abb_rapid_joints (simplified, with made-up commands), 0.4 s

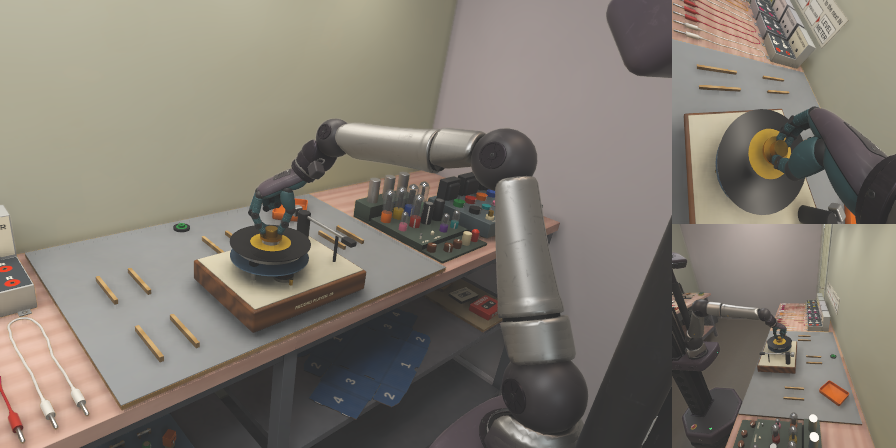R joints 22 36 32 67 9 55 -50, 664 60 173, 0 0 -100, 68 73 0, 20, tips 16 29 124, 23 65 124, 6 63 124, -10 43 56, -22 42 51. Torso joints 596. Base. Camera -126 645 637, 65 -64 -41, -66 -74 11
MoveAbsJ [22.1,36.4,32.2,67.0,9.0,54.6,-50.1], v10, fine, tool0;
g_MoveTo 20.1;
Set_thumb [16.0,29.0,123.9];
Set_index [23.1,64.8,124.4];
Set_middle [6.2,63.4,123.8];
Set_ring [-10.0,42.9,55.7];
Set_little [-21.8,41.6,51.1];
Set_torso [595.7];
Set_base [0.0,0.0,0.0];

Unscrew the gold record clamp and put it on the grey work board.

MoveAbsJ [21.9,37.0,31.4,65.7,8.7,54.2,-49.0], v20, fine, tool0;
g_MoveTo 27.3;
Set_thumb [16.0,25.2,124.0];
Set_index [23.2,68.2,124.5];
Set_middle [6.2,67.0,124.1];
Set_ring [-10.0,41.9,55.7];
Set_little [-21.3,41.2,51.4];
Set_base [0.0,0.1,0.0];
